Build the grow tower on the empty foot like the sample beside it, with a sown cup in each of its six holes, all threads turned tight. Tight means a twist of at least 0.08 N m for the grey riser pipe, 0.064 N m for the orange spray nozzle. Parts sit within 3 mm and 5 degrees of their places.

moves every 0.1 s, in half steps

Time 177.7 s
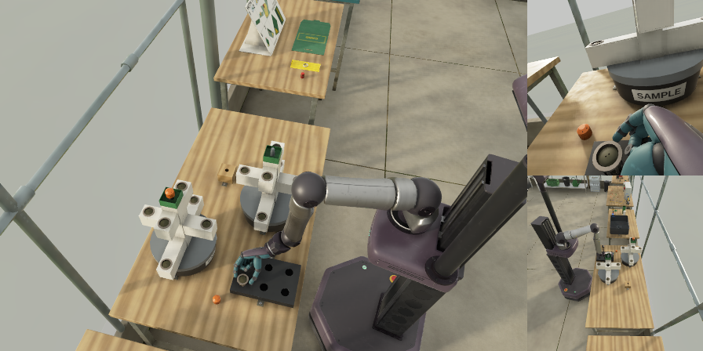C551 R487828390468564431409500542030t515515624i515577625m506544575r490540566l479539559e536711404

hold
hold
hold
R502498499t500505500i500495500
R503498498e500502493
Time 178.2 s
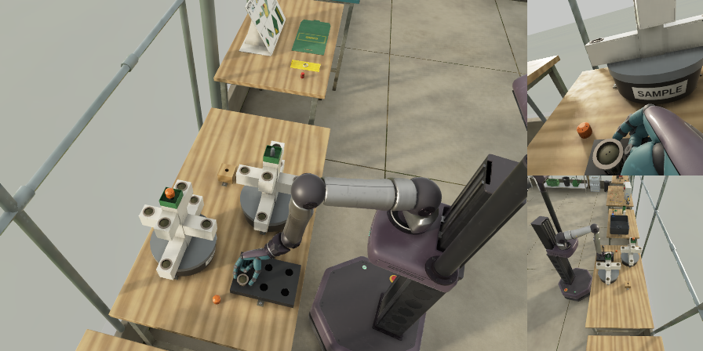C551 R487829390468564431409500542028t515517624i515576625m506544575r490540566l479539559e536712404

Rt500505500i500495500e500502493
Rt500504500i500495500
Rt500504500i500495500
Rt500504500i500495500
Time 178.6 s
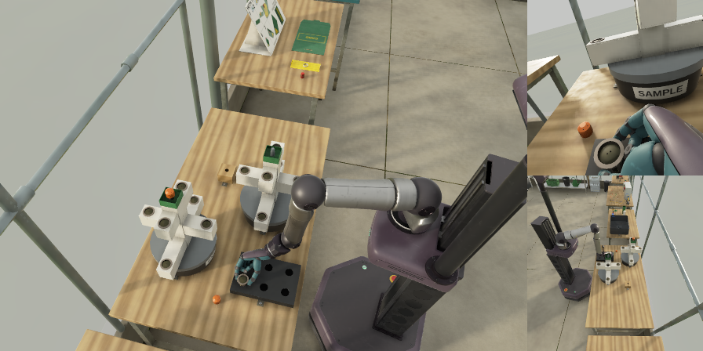C551 R487829389468564431409500542019t515523624i515570626m506544575r490540566l479539559e536712403

Rt500504500i500495500
Rt500501500i500498500
Rt500504499i500495499m500500498r500500498l500500499
Rt500505499m500500497r500500497l500500497
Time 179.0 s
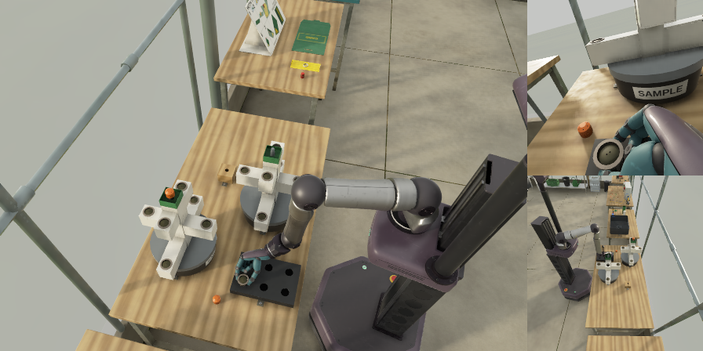C551 R487829389467564431409500542017t515524625i515568626m506544574r490540566l479539559e536712403

R501494502t500507499i501493499m500500497r500500497
R501476502m500500497r500500497l501500497
R501452502m500500497r500500497l501501498
R503424505500504500500i500494498m500500497r500501498e517428496
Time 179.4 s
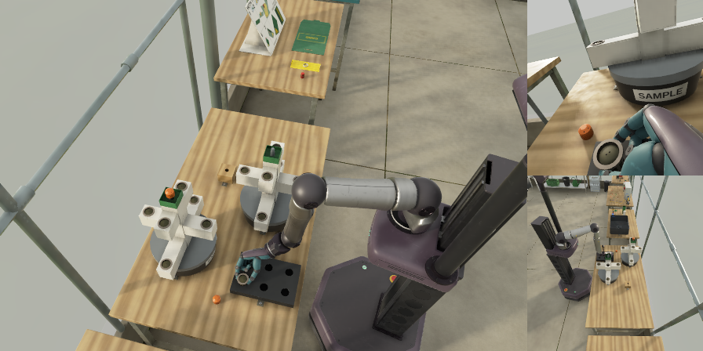C551 R487826389467564431409500542016t515524625i515567626m506544570r490540562l479539556e536709403

R507402510500506500500m500500497r500501498l500501499e526406495
R509380521498512501500e537388497
R510368529498516501500i501495499r500501499e547376502
R512362543498520501500t500506499e558370507
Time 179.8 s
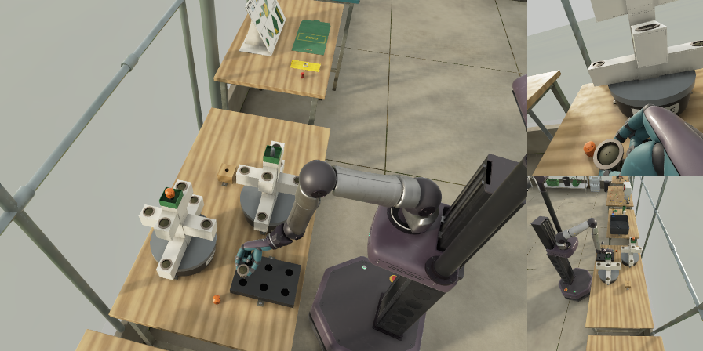C551 R488810392464564432412500547016t515524625i515567625m507544567r490541560l479540555e541693403

R513360552498520501500m500500501e565370512
R514362560498520501500
R513364566498520501500
R514370572498520501500
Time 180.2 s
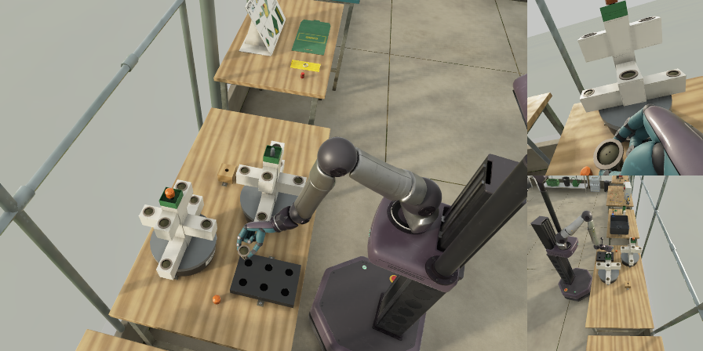C551 R489789400456564436417500556016t515524625i515567625m507544568r490541560l479540555e551674405

R513372578498522501500
R515376584500522500500e599404523
R516378588500522500500e602412523
R519382593500520500500e605422524
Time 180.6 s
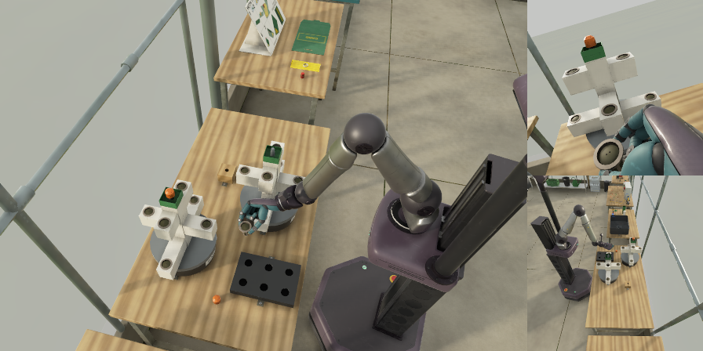C551 R490770413449563442424500565016t515524625i515567625m507544568r490541560l479540555e566658409

R519386598498520501500
R522392601498520501500
R522394605498522501500
R523398610500522500500
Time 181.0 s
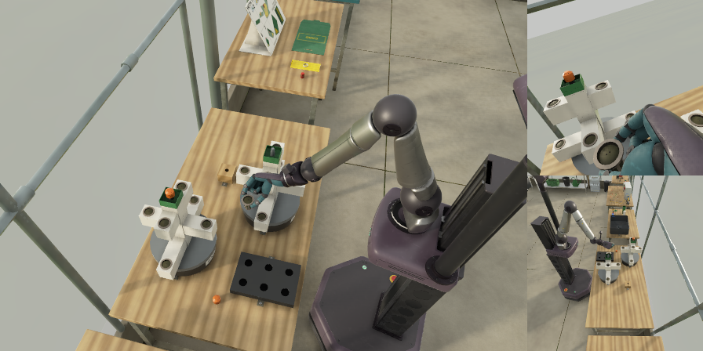C551 R493753428443563447432500573016t515524625i515567625m507544568r490541560l479540555e582648414

R525402613500522500500
R527406616501524502500
R531412619499524503500
R535420621499524503500
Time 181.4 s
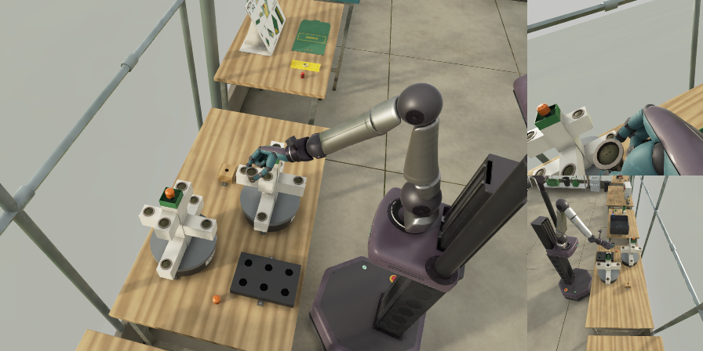C551 R496738446437562454442500581016t515524625i515567625m507544568r490541560l479540555e595643416

R539426623498524501500
R544436627500526500500
R549448631500528500500
R558466630501532502500
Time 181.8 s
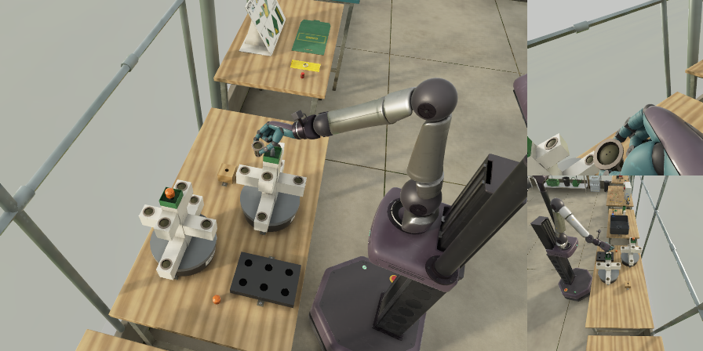C551 R502728465431562463453500588016t515524625i515567625m507544568r490541560l479540555e603641418

R564488628499534503500e498502508
R571520616499536503500e479506512
R573552603499538503500
R568584577499538503500
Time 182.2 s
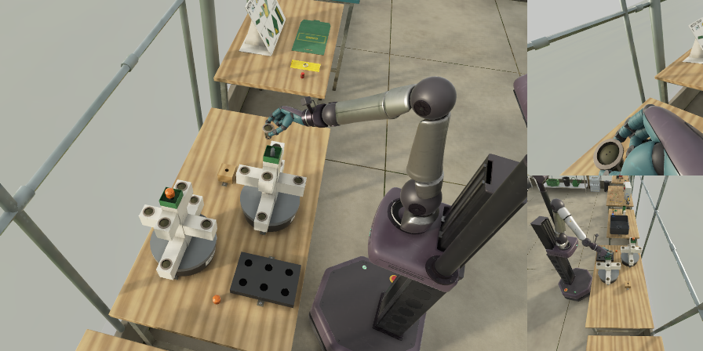C551 R511729485425561476470500595016t515524625i515567625m507544568r490541560l479540555e601641420

R559602557499538503500
R543598536501532502500
R530578523501526502500
R518548512503518501500
